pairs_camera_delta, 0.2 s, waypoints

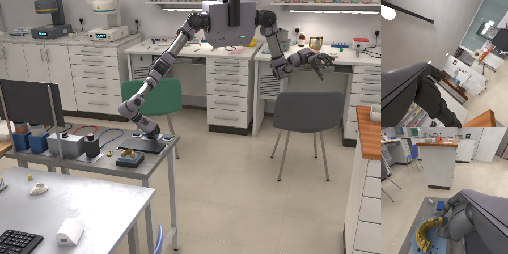R -203 31 2211, 18 56 81, 87 28 -40, 15, tips 16 25 125, 22 66 126, 5 44 69, -12 41 61, -27 39 55. L 683 -282 2030, 37 81 -45, 14 43 89, 96, tips 15 12 123, 26 -105 124, 5 -106 125, -16 -106 122, -40 -102 103. Base. Camera 958, -3 -91 -40

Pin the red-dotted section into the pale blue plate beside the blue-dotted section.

R: position x=+0 y=-3 z=-1 rotation rx=-0.1 ry=+0.0 rz=-0.1 grip=-2 thumb thumb_x=+0 thumb_y=+2 thumb_z=-1 index index_x=+0 index_y=+0 index_z=+0 middle middle_x=+0 middle_y=+0 middle_z=+0 ring ring_x=+0 ring_y=+0 ring_z=+0 little little_x=+0 little_y=+0 little_z=+0 | L: position x=+0 y=+0 z=+0 middle middle_x=+0 middle_y=+0 middle_z=+0 | base forward=+0 left=+0 turn_left=+0.0
